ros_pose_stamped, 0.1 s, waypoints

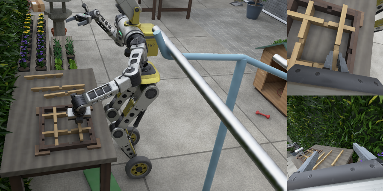R 380 -297 301, 79 61 -7, 60 -79 -6, 110. L 425 477 42, 0 -48 -87, -100 0 0, 15. Base. Camera 512 1780 1047, -26 -80 -54, -96 27 8
right_pose: {position: {x: 0.3797, y: -0.2968, z: 0.3012}, orientation: {x: -0.699, y: -0.215, z: -0.639, w: 0.237}}
right_gripper: {position: 0.1100}
left_pose: {position: {x: 0.4247, y: 0.4767, z: 0.0421}, orientation: {x: 0.684, y: -0.685, z: 0.176, w: 0.178}}
left_gripper: {position: 0.0150}
base: {forward: 0.0000, left: 0.0000, turn_left: 0.000}

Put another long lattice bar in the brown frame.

right_pose: {position: {x: 0.3797, y: -0.2968, z: 0.3010}, orientation: {x: -0.699, y: -0.215, z: -0.639, w: 0.237}}
left_pose: {position: {x: 0.4245, y: 0.4767, z: 0.0419}, orientation: {x: 0.685, y: -0.684, z: 0.173, w: 0.182}}
left_gripper: {position: 0.0000}
